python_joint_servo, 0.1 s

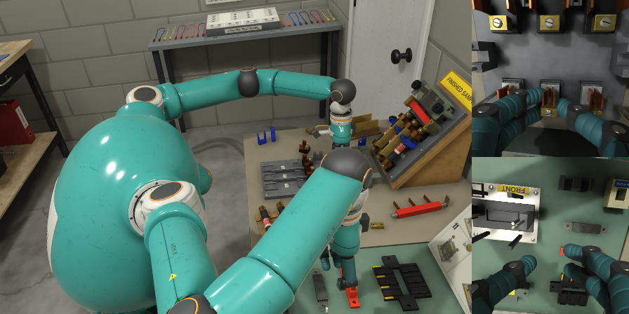R joints 119 120 -77 126 114 -98 -49, 329 -405 173, -1 0 -100, 13 99 0, 28, tips 0 -23 145, 12 22 147, -12 22 147. L joints 107 34 -67 68 90 -92 -52, 582 20 38, -4 -8 -100, 32 94 -9, 10, tips 0 13 145, 12 -13 146, -12 -14 146. Torso joints 408. Base. Camera 82 -789 772, 18 79 -59, 95 -30 -11
right.servo_j([2.072, 2.099, -1.346, 2.194, 1.993, -1.712, -0.852])
right.gripper.move(0.028)
right.move_thumb(0.000, -0.023, 0.145)
right.move_index(0.012, 0.022, 0.147)
right.move_middle(-0.012, 0.022, 0.147)
left.servo_j([1.861, 0.592, -1.163, 1.181, 1.562, -1.604, -0.913])
left.gripper.move(0.010)
left.move_thumb(0.000, 0.013, 0.145)
left.move_index(0.012, -0.013, 0.146)
left.move_middle(-0.012, -0.014, 0.146)
torso.move(0.408)
base.move(0.000, 0.000, 0.000)

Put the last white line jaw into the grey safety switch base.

right.servo_j([2.071, 2.099, -1.348, 2.195, 1.992, -1.711, -0.852])
left.servo_j([1.860, 0.593, -1.164, 1.184, 1.560, -1.603, -0.912])
left.gripper.move(0.000)
left.move_thumb(0.000, 0.014, 0.145)
left.move_index(0.012, -0.012, 0.146)
left.move_middle(-0.012, -0.013, 0.146)
